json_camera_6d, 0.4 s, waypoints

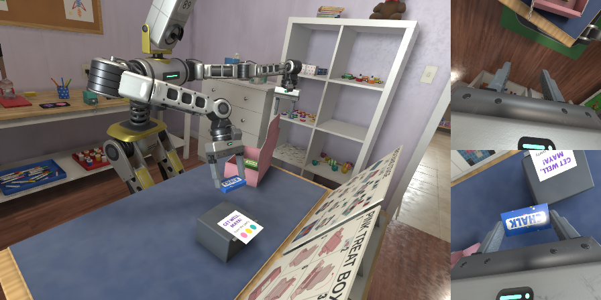R 16 88 706, 18 98 9, -76 19 -63, 84. L 267 -168 1104, -11 91 41, -91 -26 33, 56. Base. Camera 494, 11 -91 -41
{"right": {"position": [0.016, 0.088, 0.706], "rotation": [0.631, -0.045, -0.775, -0.756, 0.191, -0.626], "gripper": 0.084}, "left": {"position": [0.267, -0.168, 1.104], "rotation": [-0.405, 0.336, -0.850, -0.908, -0.257, 0.331], "gripper": 0.056}, "base": [0.000, 0.000, 0.000]}

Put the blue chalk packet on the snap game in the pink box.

{"right": {"position": [0.057, 0.035, 0.845], "rotation": [0.757, -0.092, -0.646, -0.608, 0.263, -0.749], "gripper": 0.082}, "left": {"position": [0.267, -0.169, 1.104], "rotation": [-0.405, 0.335, -0.851, -0.908, -0.257, 0.331], "gripper": 0.056}, "base": [0.000, 0.000, 0.000]}
